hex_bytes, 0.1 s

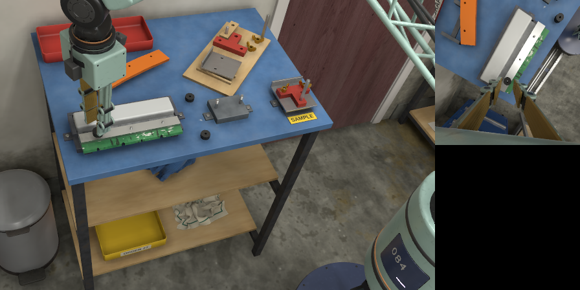R -150 892 783, 0 100 0, 70 0 -71, 36. Camera 1869, 12 76 63, 99 -15 0

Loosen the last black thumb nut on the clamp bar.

80080281B800801872CC0
